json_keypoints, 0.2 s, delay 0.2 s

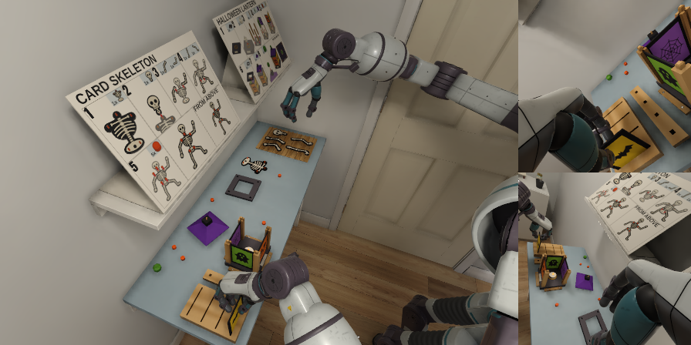R 727 88 422, -1 0 -100, 28 96 0, 45, tips 21 25 153, 30 90 155, 6 91 154. L 435 593 125, -10 19 -98, -88 -48 -1, 13, tips 22 -41 153, 34 -75 155, 9 -75 154. Base. Camera 161 769 958, 55 -48 -69, -63 -77 3
{"right": {"points": [728.8, 88.4, 542.3, 718.4, 57.3, 422.4, 736.6, 119.2, 422.2], "thumb": [20.9, 25.2, 153.0], "index": [30.4, 89.9, 154.9], "middle": [6.0, 90.5, 154.1]}, "left": {"points": [447.1, 570.0, 241.7, 420.8, 584.9, 124.4, 449.9, 600.8, 124.6], "thumb": [21.5, -41.2, 153.0], "index": [33.6, -74.7, 154.7], "middle": [9.4, -74.9, 154.5]}, "base": [0.0, 0.0, 0.000]}

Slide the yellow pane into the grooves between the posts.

{"right": {"points": [728.8, 88.3, 542.1, 718.4, 57.2, 422.2, 736.6, 119.3, 422.0], "thumb": [20.9, 25.3, 153.0], "middle": [6.0, 90.3, 154.1]}, "left": {"points": [446.9, 569.6, 237.2, 421.5, 584.9, 119.8, 449.4, 600.1, 120.1], "thumb": [21.6, -42.6, 153.0], "index": [33.6, -72.7, 154.7], "middle": [9.4, -72.8, 154.5]}, "base": [0.1, 0.1, 0.000]}
